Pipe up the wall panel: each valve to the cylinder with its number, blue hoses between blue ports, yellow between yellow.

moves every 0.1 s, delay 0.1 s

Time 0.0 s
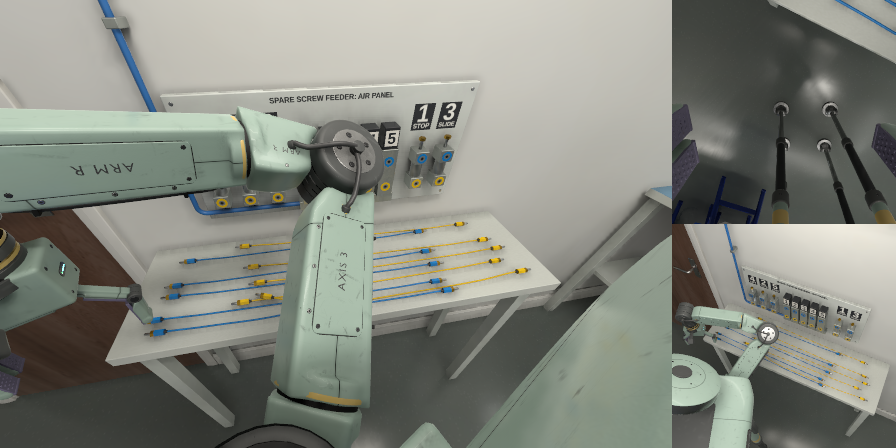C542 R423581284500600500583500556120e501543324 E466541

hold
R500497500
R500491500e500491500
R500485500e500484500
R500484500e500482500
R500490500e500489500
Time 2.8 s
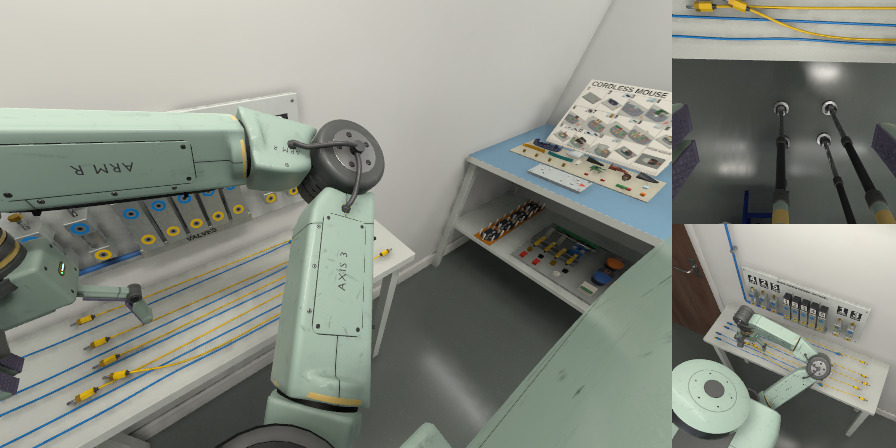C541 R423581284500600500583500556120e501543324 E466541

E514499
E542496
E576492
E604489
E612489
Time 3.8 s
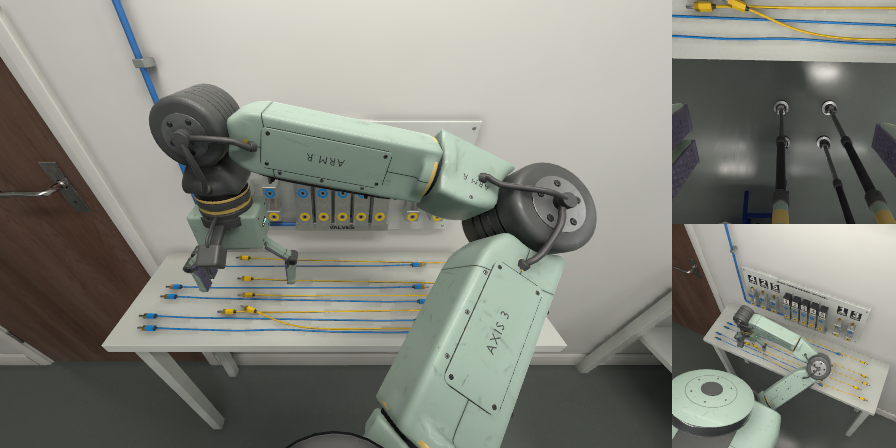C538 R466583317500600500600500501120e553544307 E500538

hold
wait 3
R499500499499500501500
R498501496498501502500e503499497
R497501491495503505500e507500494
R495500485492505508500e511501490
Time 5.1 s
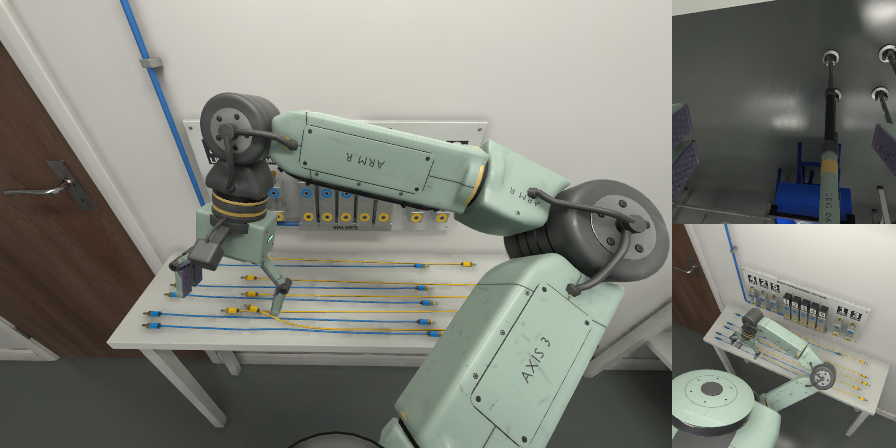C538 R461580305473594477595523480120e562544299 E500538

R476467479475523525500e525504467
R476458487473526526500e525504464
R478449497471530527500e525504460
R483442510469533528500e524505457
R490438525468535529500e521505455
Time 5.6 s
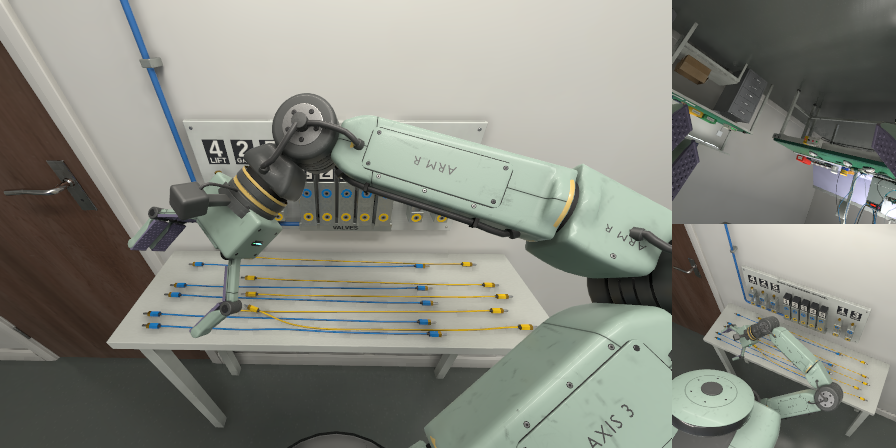C538 R449561298425557466560537429120e573545282 E500538

R500436540467538530500e519506451
R514440552467539529500e516506450
R530446561466541529500e513506448
R545456567466541529500e510506448
R558468568466541529500e506506449
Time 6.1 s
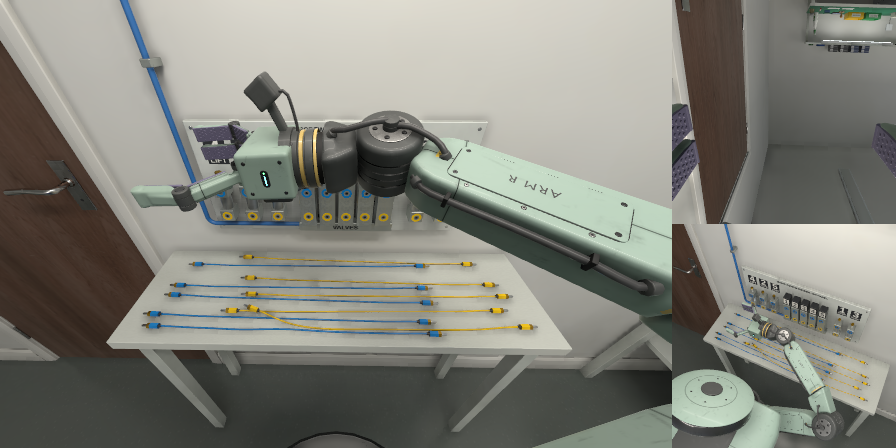C538 R455531322401502512488496401120e582546258 E500538

R568483563467539527500e503506451
R575496555468537525500e500505453
R579507546469535524500e497505456
R576517534472532522500e495504460
R573523523474529520500e494504463
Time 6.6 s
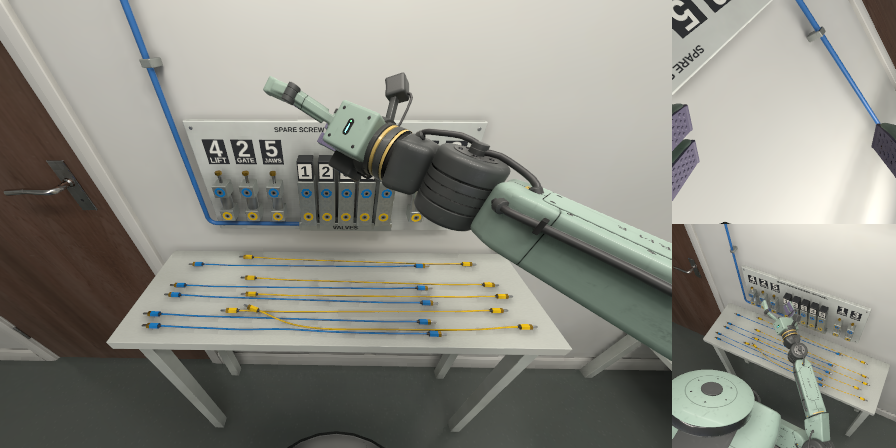C538 R491526350433488573451434444120e582547233 E500538

R567526514476526518500e493503466
R558529506478522516500e492502471
R546527501483518513500e493502477
R537523498486515511500e494501482
R526518497489511508500e495500487
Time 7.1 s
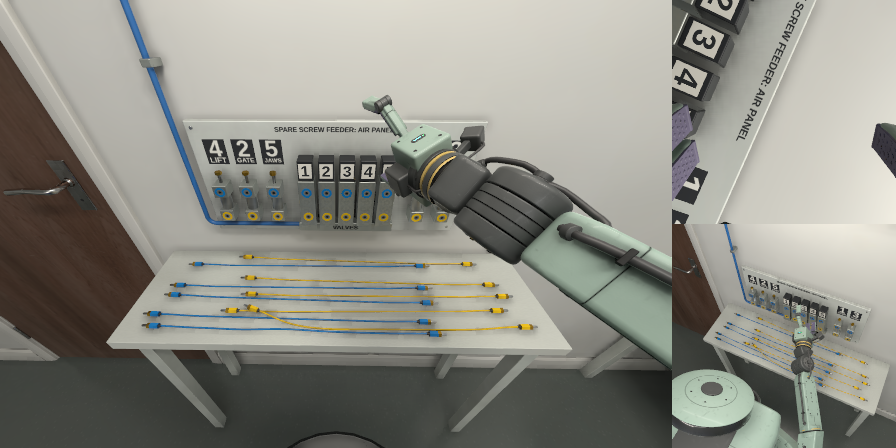C538 R520540355468506594461408492120e579549217 E500538

R515511498493507504500
R507505499
R502501500499501500500
R500500500
R500500500
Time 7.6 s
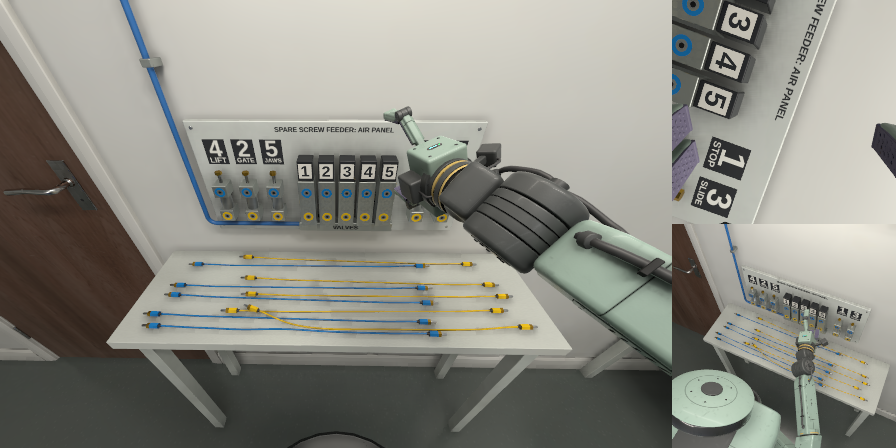C538 R526544354475512596466406503120e577548213 E500538

hold
R505502498497502504500
R513506496493506510500e502508498
R520510494488510515500e503511497
R525514493485512518500e501508495
R530516490482513521500e502511496
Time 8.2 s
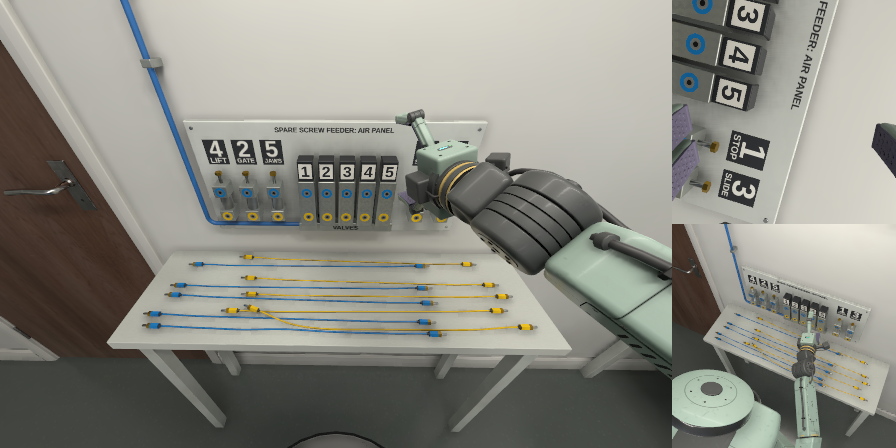C538 R531546353480519596479403514120e578551212 E500538

R532518486480514523500e504513498
R534520483477514525500e507517501
R536520479475514526500e503510500
R536520475474514526500
R537518471473513526500e502505501
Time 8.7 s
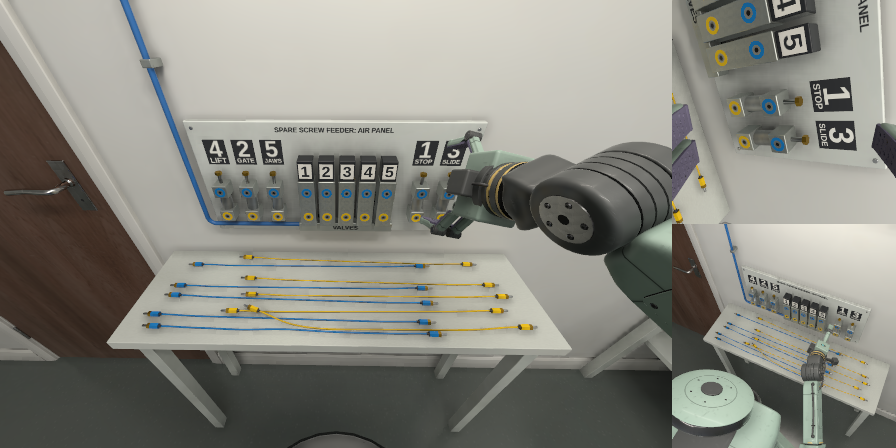C538 R547555345489547587525416548120e580557210 E500538

R536516469473511525500e505508505
R536515467473509525500
R534513466474507523500
R533511466476506521500e500494504
R530509470479504518500e500493505
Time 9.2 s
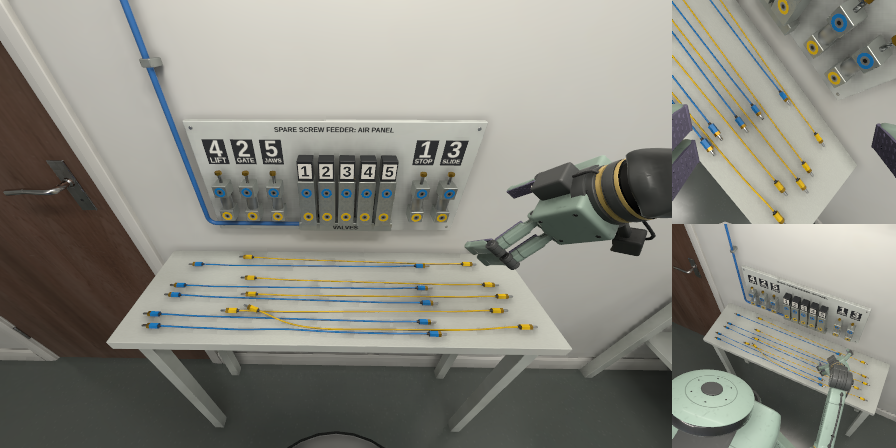C538 R565564329474575561563465569120e581560211 E500538

R528508473481503516500e501493507
R520506481486502511500
R510503491
hold
hold
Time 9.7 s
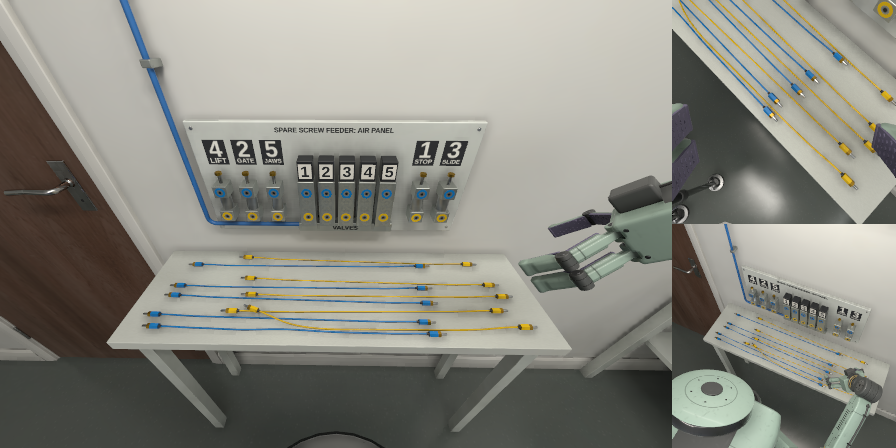C538 R576567317458581542571500571120e581558213 E500538

R501501500500500500500
hold
R498495495
R494485486500499499500
R479480482499498497500
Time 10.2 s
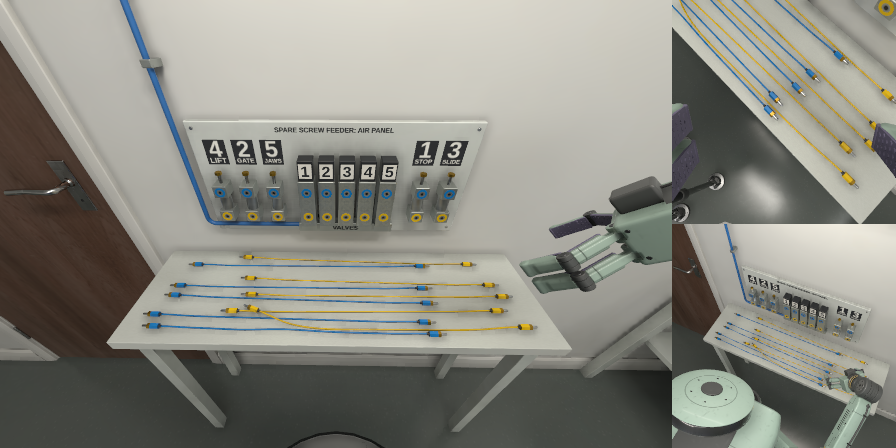C538 R576567316458581542571500571120e581558213 E500538

R459483484499496495500e496498492
R444493492499495494500e498499496
R440504500500494494500e498496500
R439512507500493494500e499491505
R438519511500492493500e501489511
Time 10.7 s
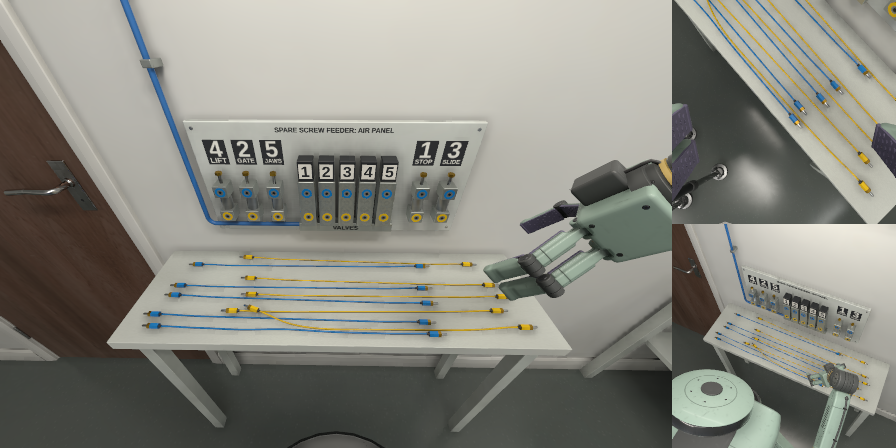C538 R556561311463584538566495575120e579556210 E500538

R441524515500492493500e502485518
R445527517500492493460e507491529
R444528520500492493460e511493541
R445529522501492492460e512495552
R447528523502492492460e508492558
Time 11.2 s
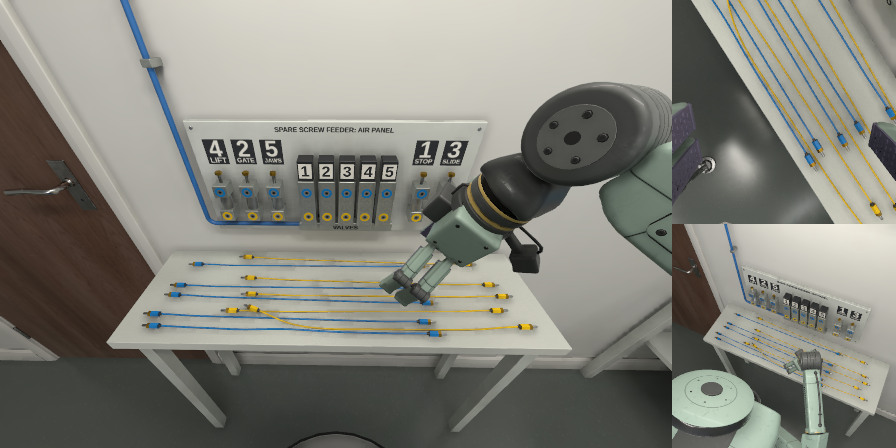C538 R526573318470589533554487583114e581550221 E500538

R447529524502492491460e506494568
R448529526502492491460e502498579
R448529528502493492460e496506588
R447528530503493492461e488509592
R448527530503493492500e478511590
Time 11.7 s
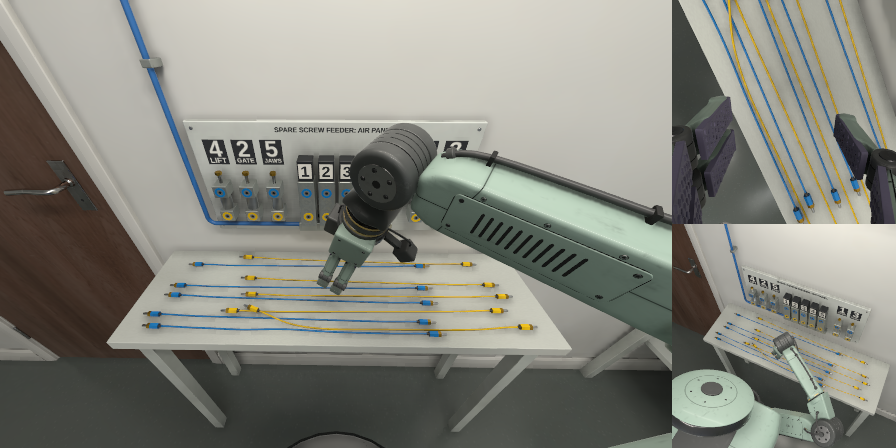C538 R499588331480593532539478589070e583548258 E500538

R448525531504492491500e468506584
R449525533504493492500e461512579
R449524534504494492500e455507570
R448524535504494493500e450500559
R450522535505494493500e449507553
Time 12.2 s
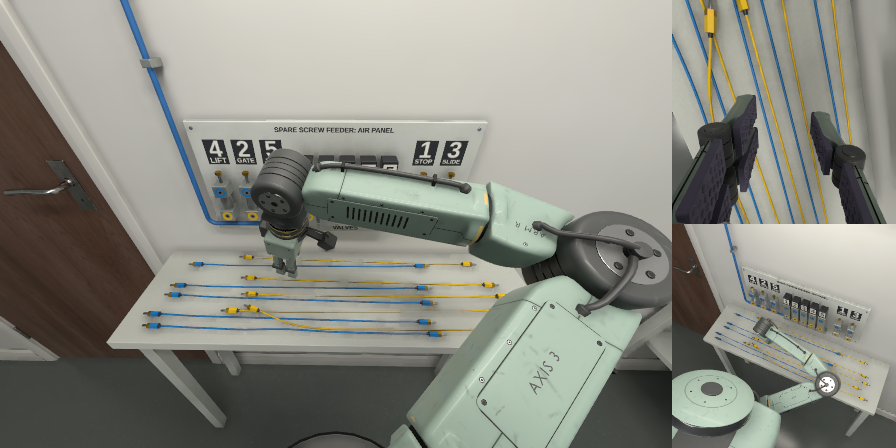C538 R473601347490593535525469592040e566552300 E500538

R450523536505494494500e447516550
R450524537504495494500e446513543
R450525538504495494500e445508535
R453524537504495495500e447510529
R458525535504496496500e452512523
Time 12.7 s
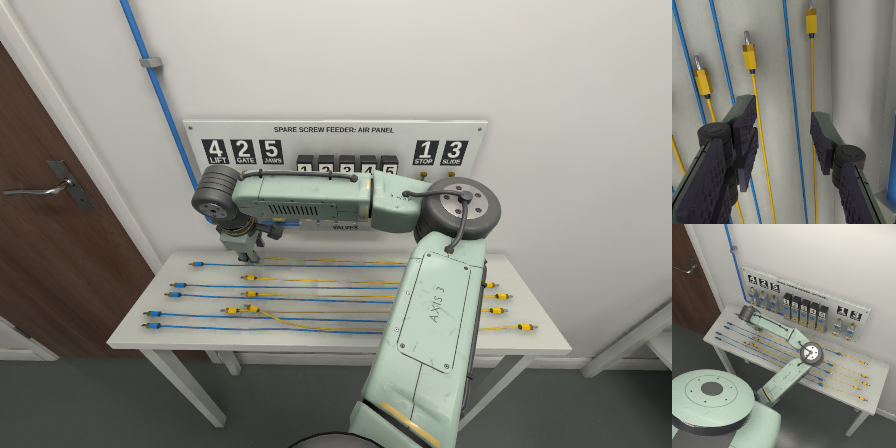C538 R448612365497592540512461591040e539556323 E500538

R466524531503497497500e461512517
R475523526503498498500e471512512
R486517517
R495509508
hold
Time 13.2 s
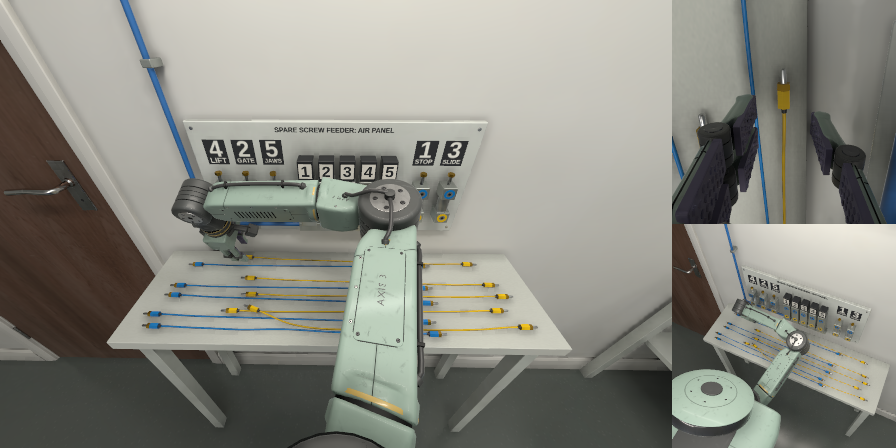C538 R433624379500590543506457590040e521562331 E500538

hold
R500501502501499500460
R502505507503499499500
R504510512506500499500
R506514517508500498500
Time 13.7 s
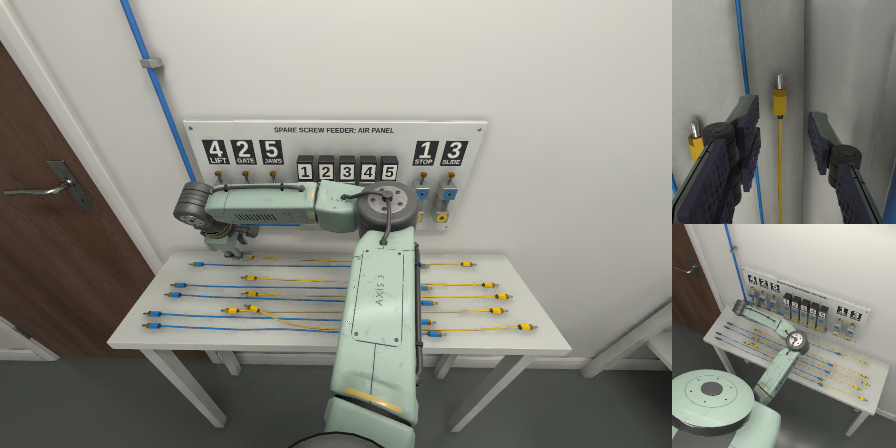C538 R433625380500589545505455589033e520562331 E500538

R507516519509500498500
R505516516507500499500
R503517512504500499500
R501515507e499505501
R499511501e498503501
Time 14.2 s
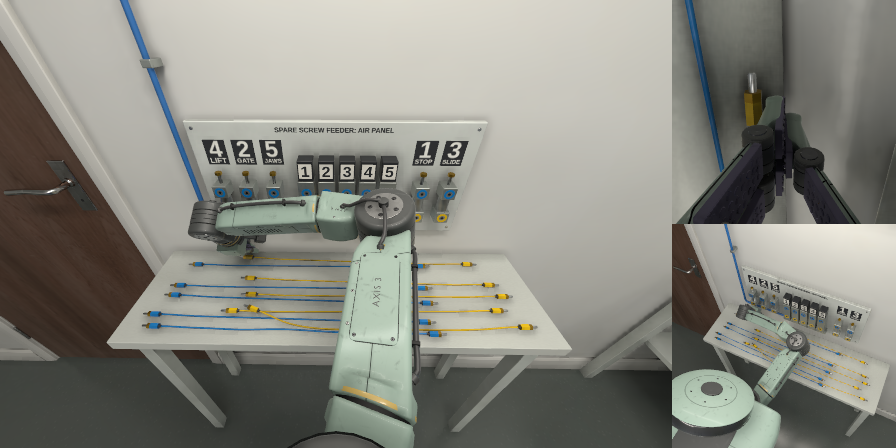C538 R435633388502583556503444583000e520567332 E500538

R500506496497500500500e500501500
R499502491493500501500
R500501487491500501500
R499501485490499500500
R500501483486500500500
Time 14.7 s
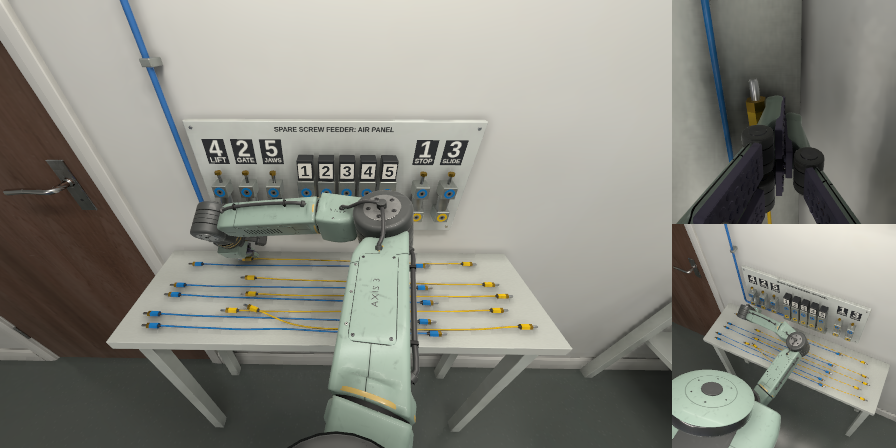C538 R435635386502587549504450587000e520567332 E500538

R499500483483500501500
R499500484484500501500
R499498487487500501540e497501501
R498490489490500501500
R497481490492500501500
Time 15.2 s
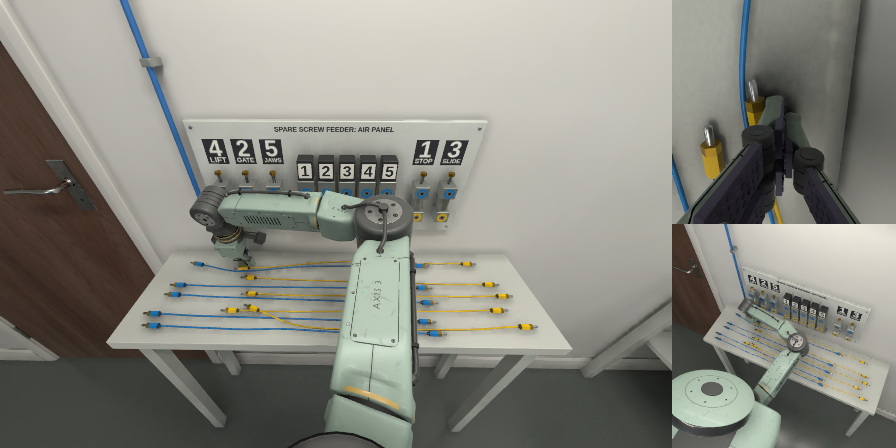C538 R435636378501597526504474596000e520569333 E500538

R495481487491500502500
R494486486490500502500
R496493490493499501500
hold
R500500499499500500500
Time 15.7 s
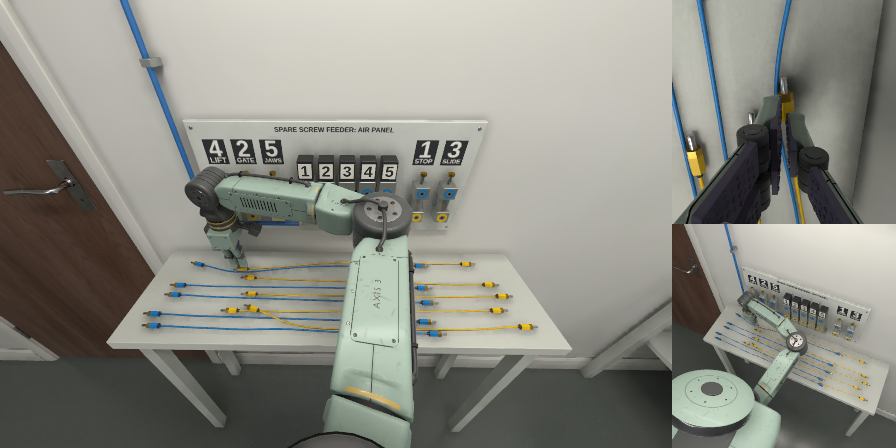C538 R433628372498599511504489599007e519568333 E500538

hold
hold
hold
hold
hold
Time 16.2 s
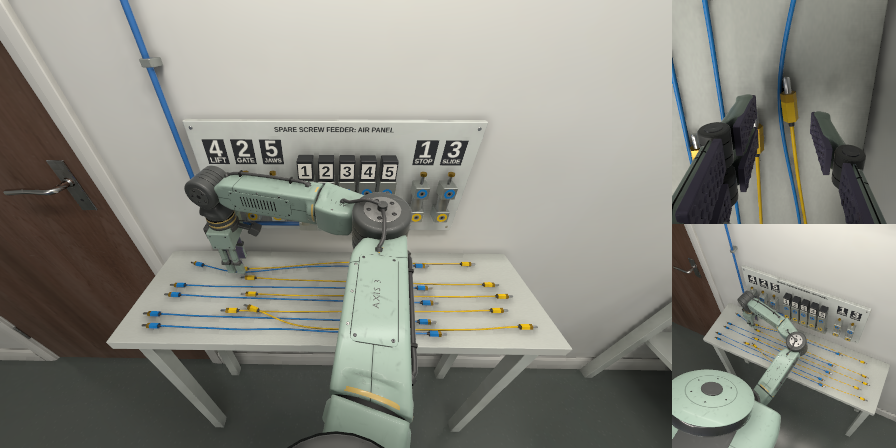C538 R433628372498599510503490599040e519568333 E500538

R491502497501498500460
R481503493502495499500e484498503
R473505490502493498500e478496503
R472506490502493498500
R479511494502495499500
R487515498501496500500
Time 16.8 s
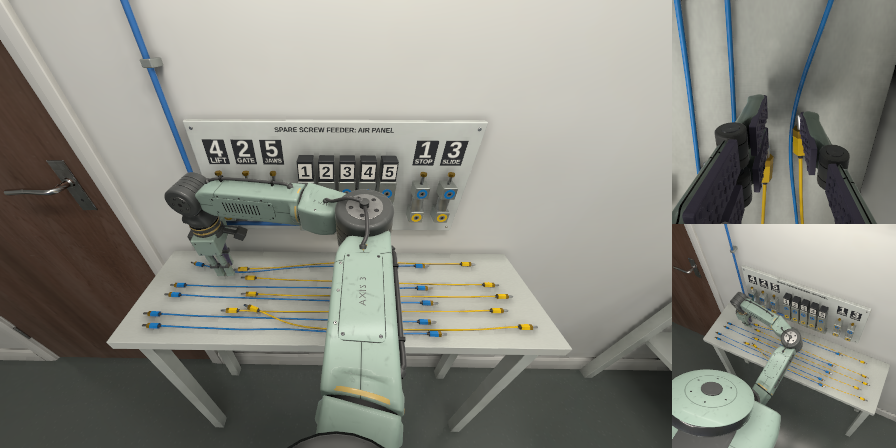C538 R423630368499599513495487599020e511568334 E500538

R495516500
R498513501
R500506505
R500502509501500500522
R500499512
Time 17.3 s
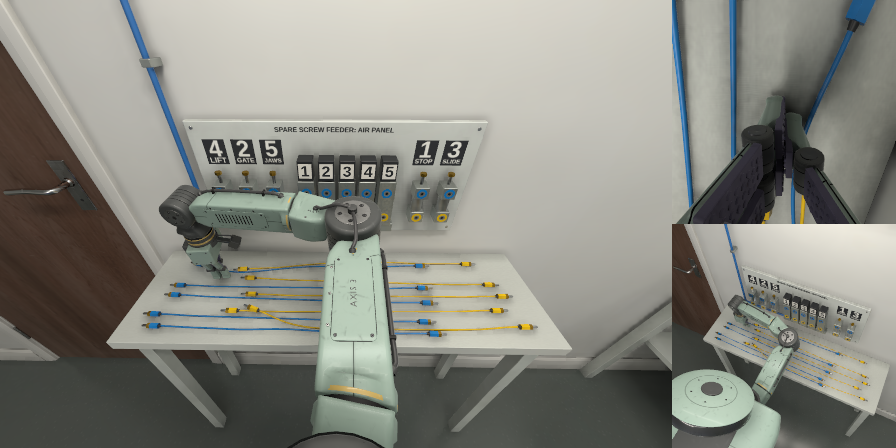C538 R420636368499599514492486599000e508572335 E500538

R501498511
R506498508
R510500504
R508500501
hold
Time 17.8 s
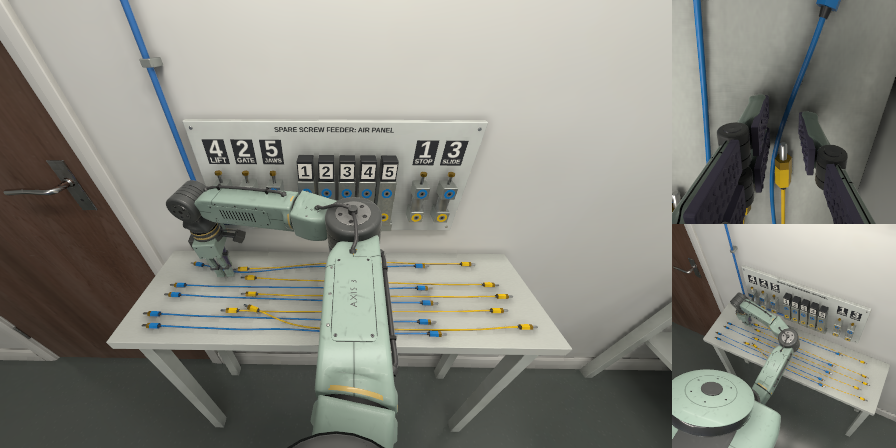C538 R422636373499599514492486599022e508572335 E500538

hold
hold
hold
R509500501e507496499
R518500502e515497498
R525500503500501501500e524497496
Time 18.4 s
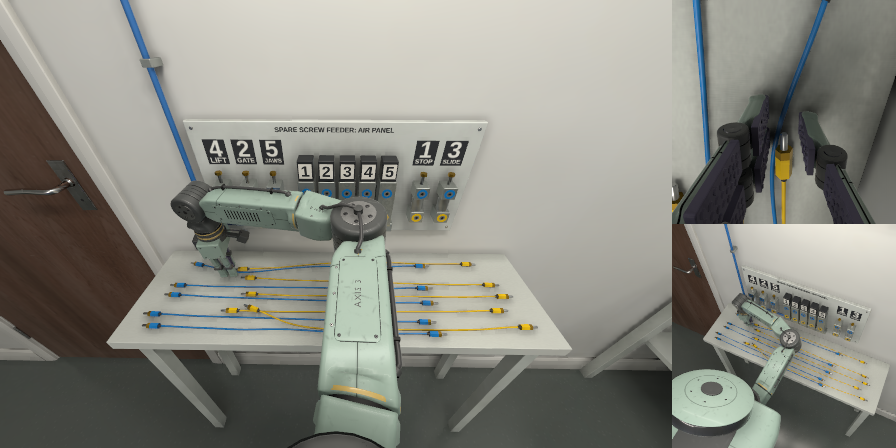C538 R425636373499599514492485599022e510572335 E500538

R526501502
R523500502499500501500
R517501501499500502497
R509502501500500502497
R504503500500500500497
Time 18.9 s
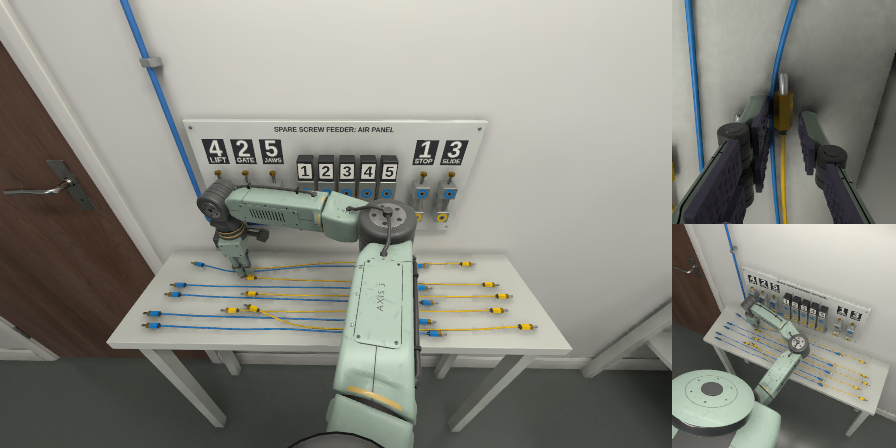C538 R436636374496599514493486599021e521571333 E500538

hold
hold
hold
R501503500500500500481
hold
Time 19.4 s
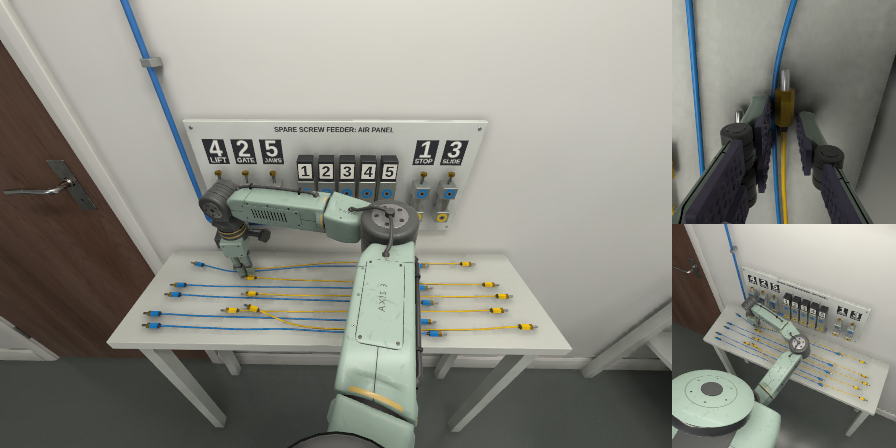C538 R436636374496599514492486599018e522572332 E500538

R501503501
hold
hold
hold
hold
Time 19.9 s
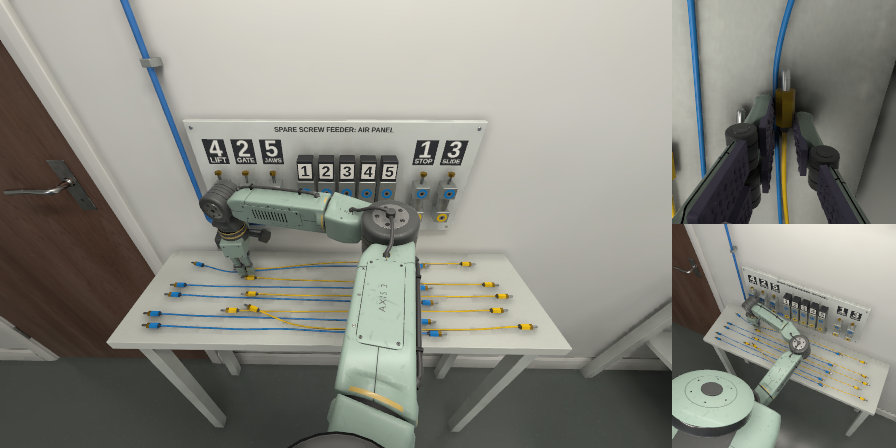C538 R436636374496599514493486599014e523572332 E500538

hold
hold
hold
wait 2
R501491496499503500500
R503479488498508500500
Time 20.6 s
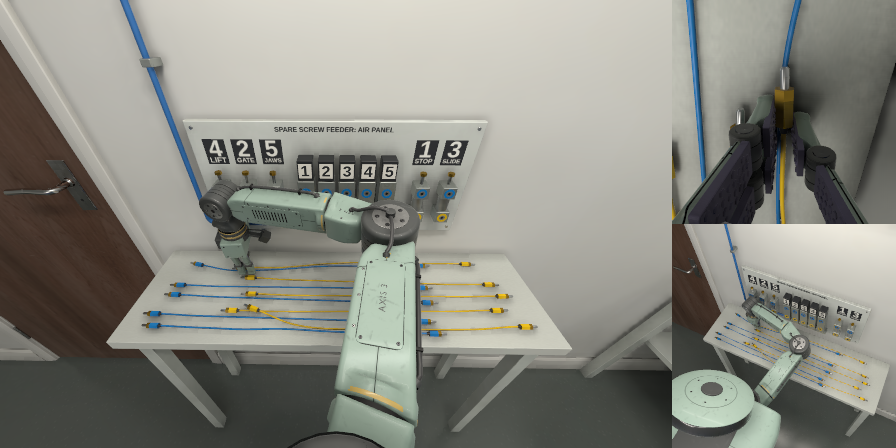C538 R436636374496599514493486599010e523572332 E500538

R507470478497517500500e508481495
R510468470495524501500e509479494
R511470468493529502500e512482493
R512472469492531502500e514484492
R513473472493532503500e515485491
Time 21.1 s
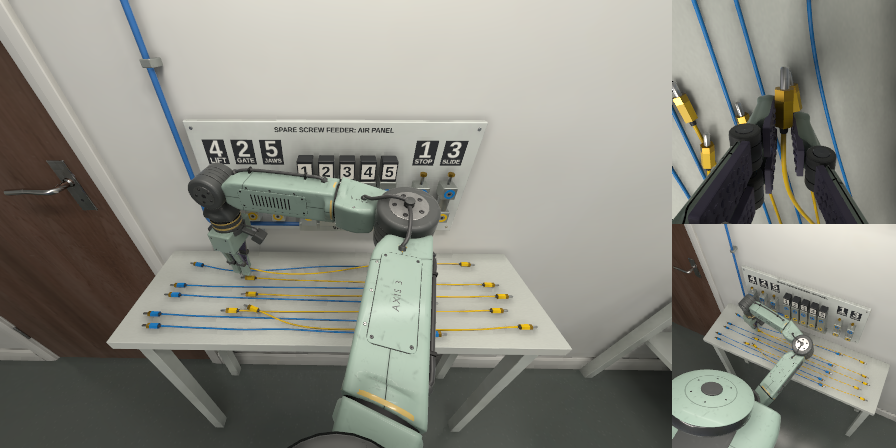C538 R441622361498600507530494595010e527564330 E500538

R514472476493532503500e519485489
R515471481493532504500e521486487
R517469487494532505500e523485485
R519469494495532506500e524485483
R520467501496532506500
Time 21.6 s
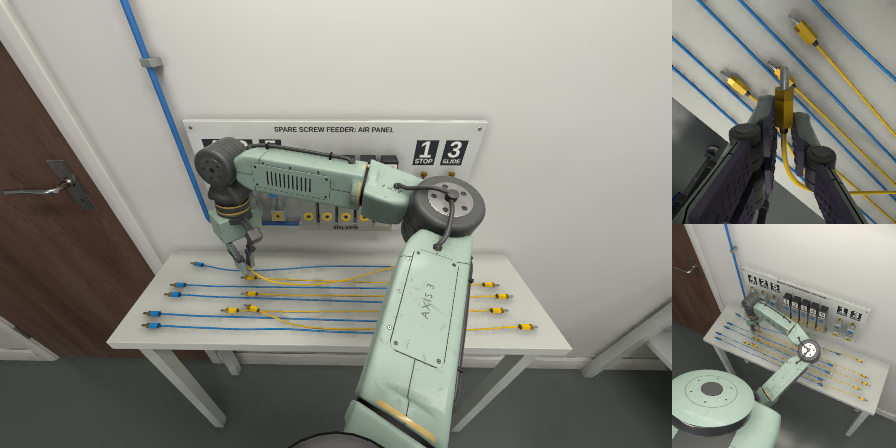C538 R449606351492600499576507564010e537556323 E500538

R522469508496531506500
R524470516497531507500
R524477524498529507500e519492484
R521485529499525505500
R514496529500518503500
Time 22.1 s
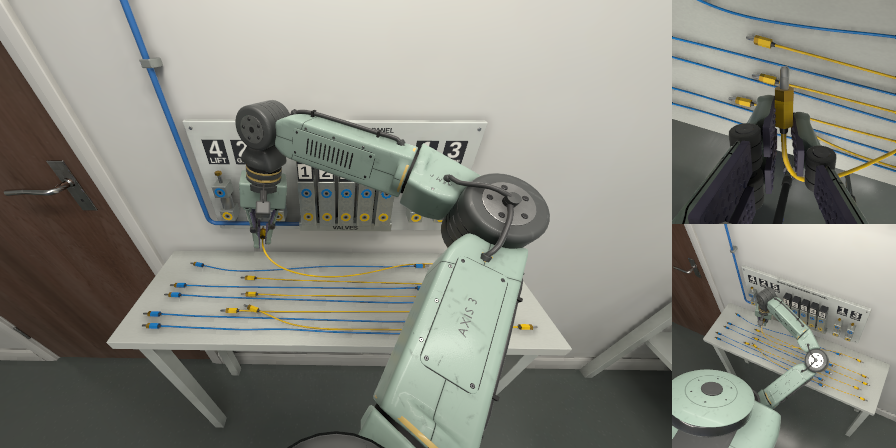C538 R460592358480598501597520515010e549551314 E500538

R507504525500511502500
R503505515
hold
R500500500501500500500
hold
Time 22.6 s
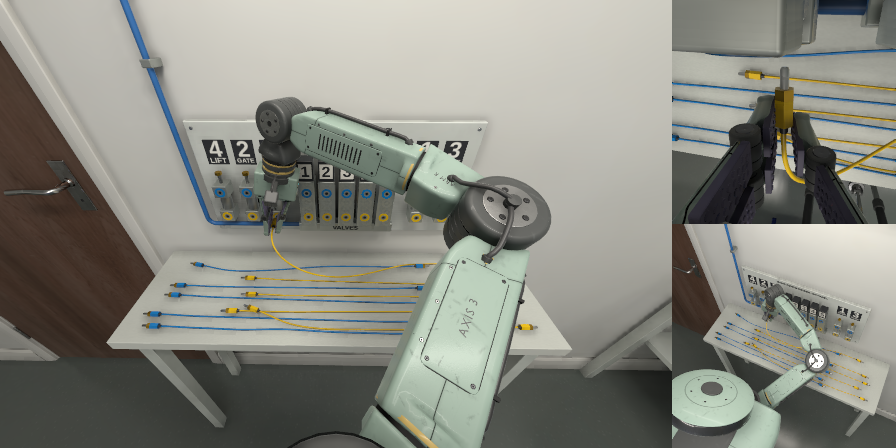C538 R463593366478597504597522502010e550552314 E500538

hold
hold
R499501502497499500500
R499502504494499500500
R500503505495499500500
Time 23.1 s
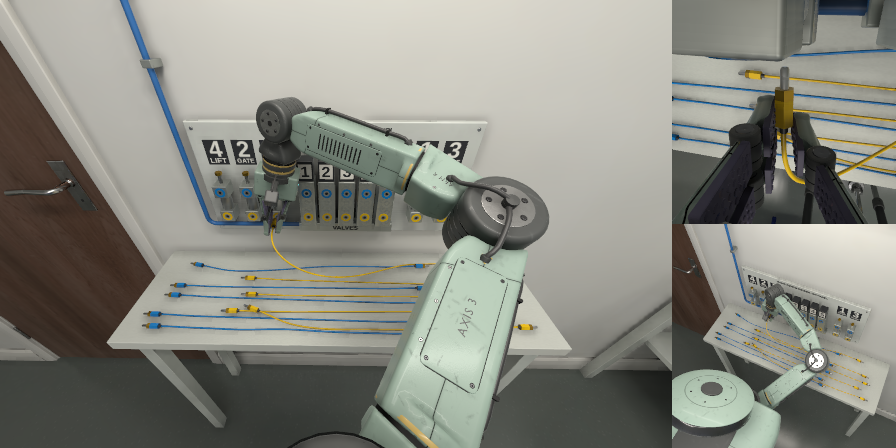C538 R463593367478597502597522502010e550552315 E500538

R501503505
R500502505
R500503507
R500503510501500500500e497499501
R501501511502500500500
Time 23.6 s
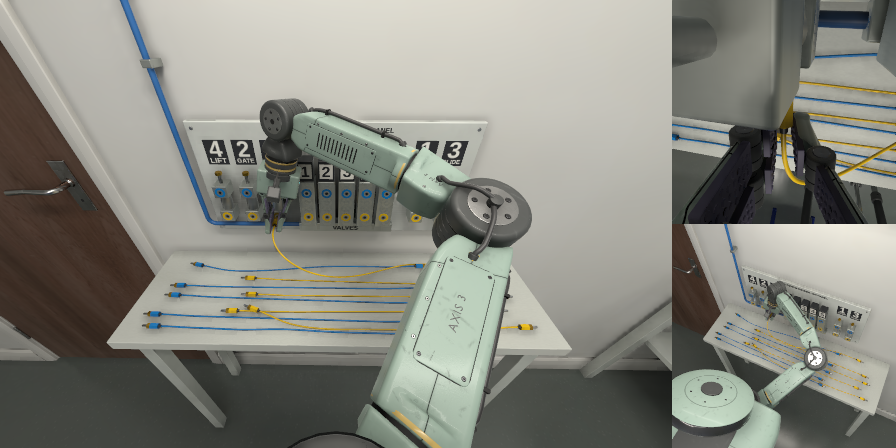C538 R463595370478597498597522502010e547554317 E500538

R500499513503500500500
R501499516
R501499516503500501500
R501499516
R501499516504501501500
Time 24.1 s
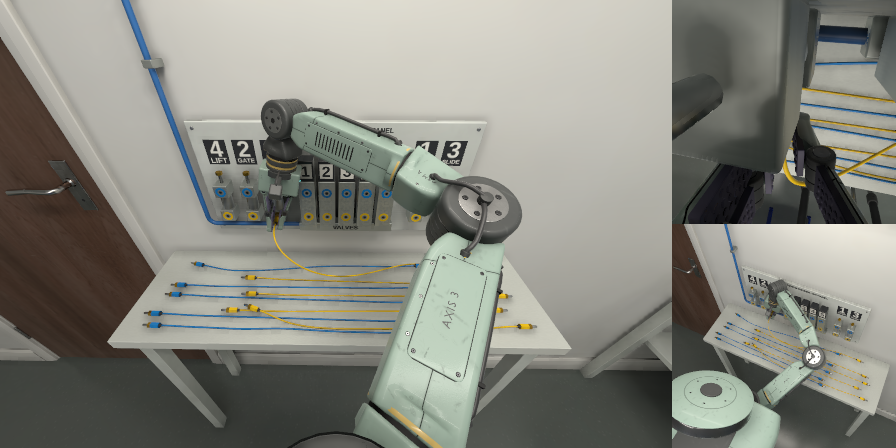C538 R463595373478598498597522504010e545554319 E500538

R501499514
R501499508503502501500
R501498501502503501500
R501498500501502500500
R501498500
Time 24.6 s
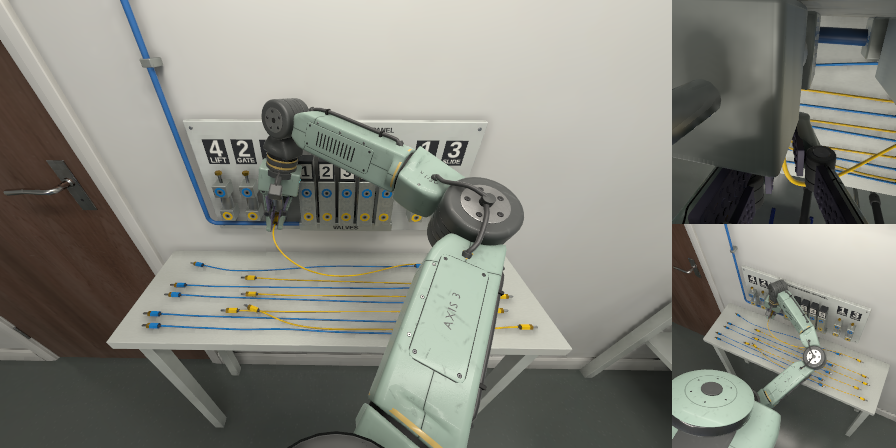C538 R463595372477597498597523502010e546554318 E500538

hold
hold
R501499505501500500500
R501500510
R501501513e495499503
R501501516502500501500e496498502
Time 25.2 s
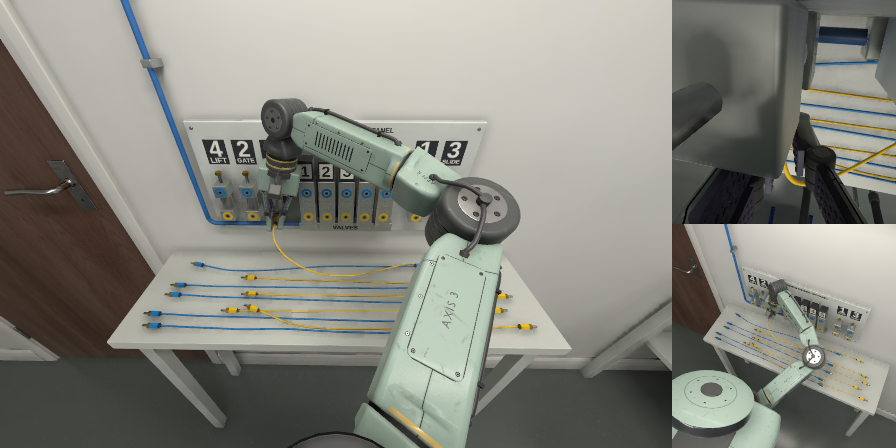C538 R463595373478598497598522503010e545554319 E500538

R501501517
R501500517
hold
R501500515
R501500508499501500500
R501499501498501500500
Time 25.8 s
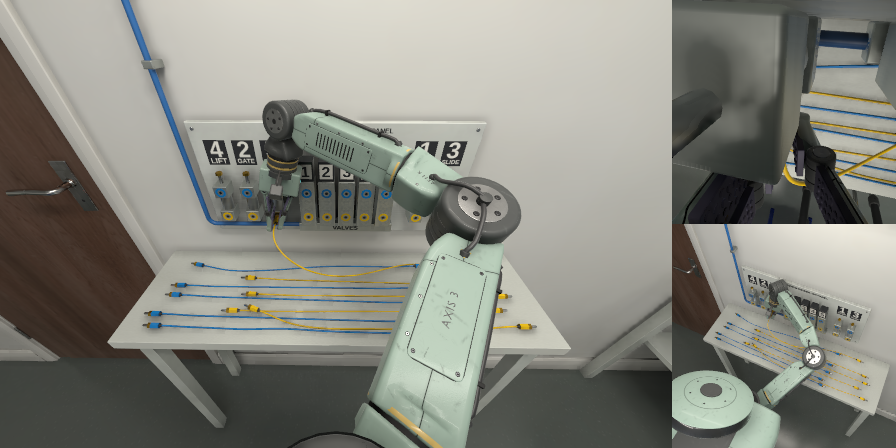C538 R463595374477597498597523504010e545554319 E500538

R501499499
hold
hold
R501500505501500500500
R501501510503500500500
R501501514
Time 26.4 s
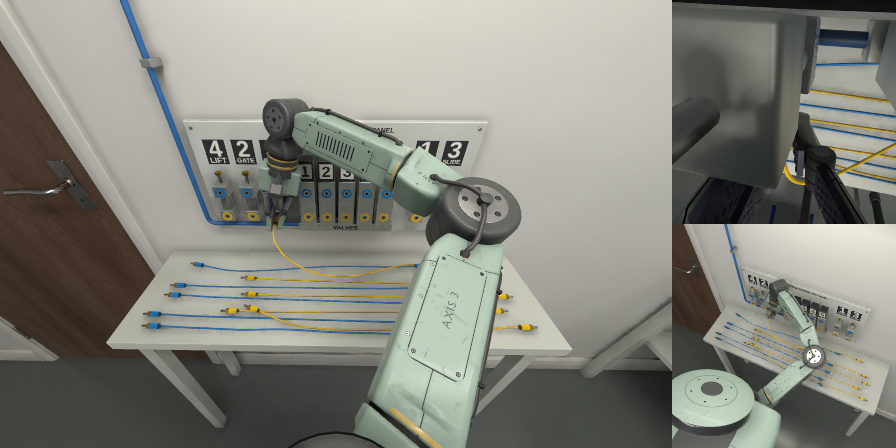C538 R463595373477597497597523503010e545554319 E500538

R501501518
R501501519
R501501519
hold
R501500515
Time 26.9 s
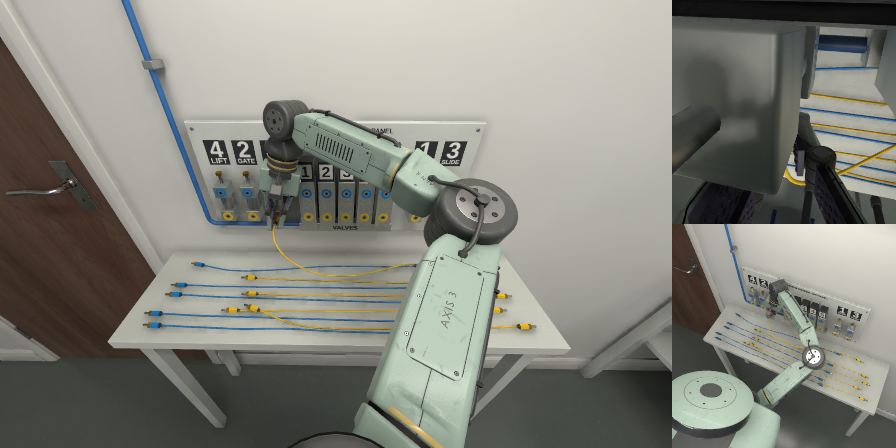C538 R463595375477597499597523502011e545555320 E500538

R501500506499499500500
R501499498497499500500e498497500
R501499496
hold
hold
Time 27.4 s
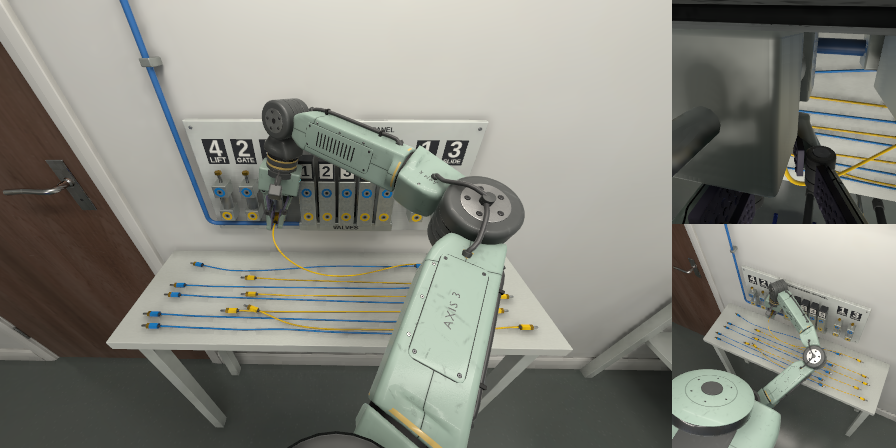C538 R463595374477597500597523501010e546553318 E500538

R501499497496499500512
hold
hold
hold
R499500500499499500500
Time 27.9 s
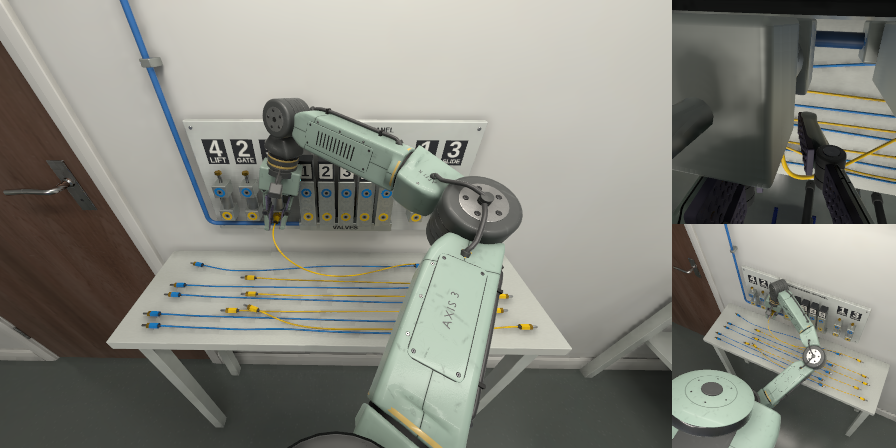C538 R463595373477597497597523501023e545554318 E500538

R500500500
R501498498
R505490492500502500500
R511481484500505500500
R527482477501509500500e528487475
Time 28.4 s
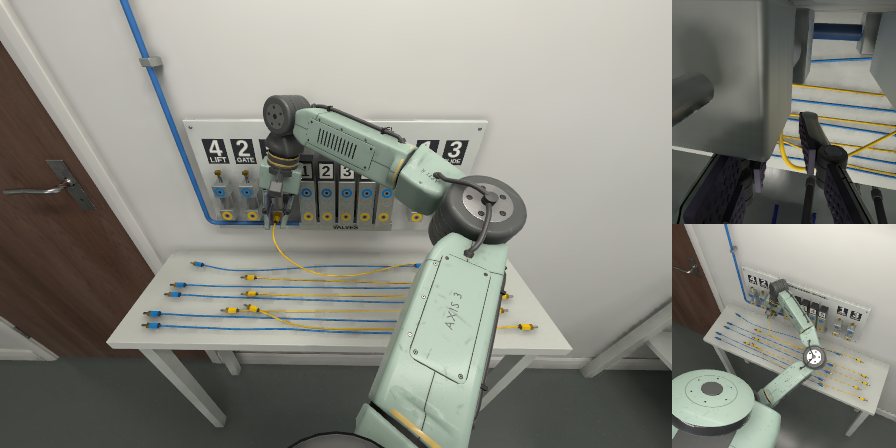C538 R464592371477597497597523500023e546553317 E500538

R543490474501514500500e540490464
R555499478501518500500e546496456
R560506483500520500500e544501454
R562510489500521500500e539503454
R563511492501523500517e535504453
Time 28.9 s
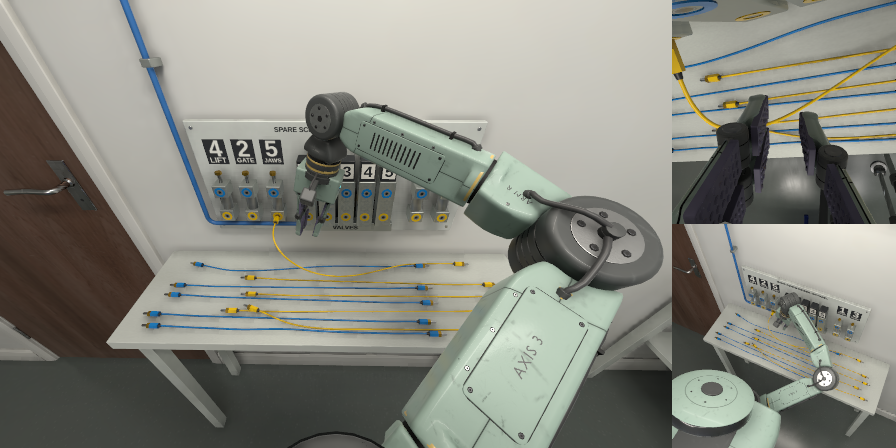C538 R488590361478597506594523473023e565550299 E500538

R562511495501524499500e528504456
R563512497501526499500e524503456
R562513498501526499500e519502458
R562513499501526499500e515502461
R562513500501526499500e511501466
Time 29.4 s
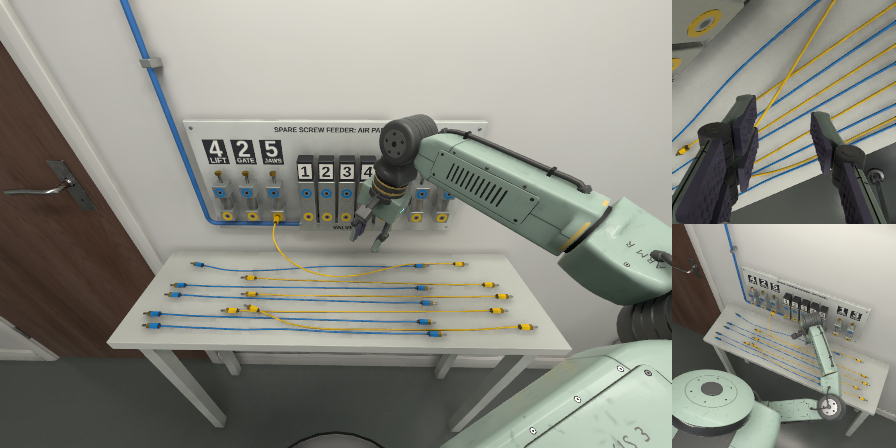C538 R521596359483597517573524436040e580552276 E500538

R561513502501526499500e509501470
R562514503501526498500e507502475
R561515505501525498500e505503481
R562517508501525498500e503503487
R560517511500524498500e502503495
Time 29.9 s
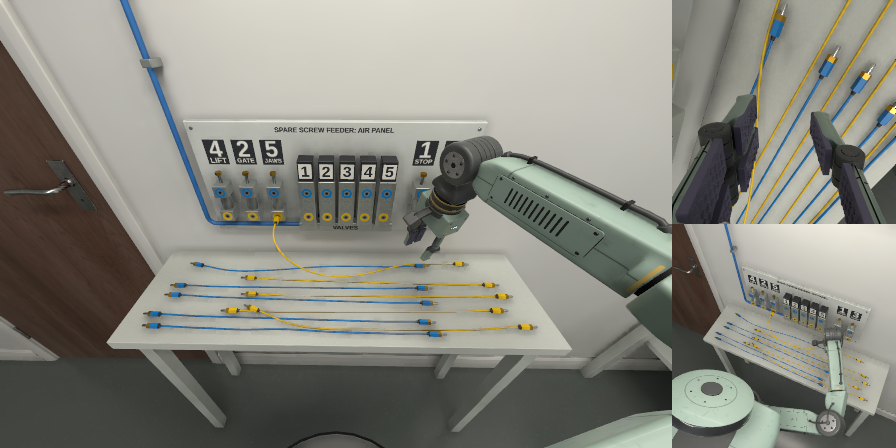C538 R553604360494597524537524410040e584553261 E500538

R559520516500523498500e501505503
R554522521501520498500e501509511
R547526525501518498500e500512518
R537528526501515499500e499513523
R524529522501511499500
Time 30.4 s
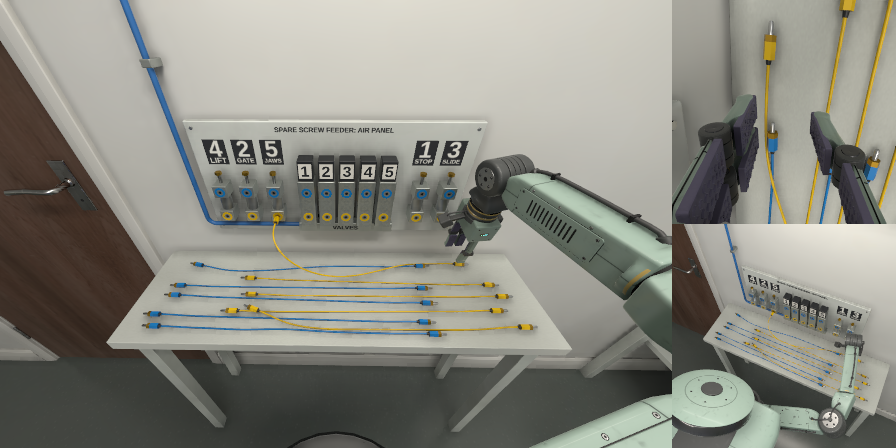C538 R580615370505597524502524403040e585557264 E500538

R513526516500506499500
R504516509
hold
R499500501501500499500
hold
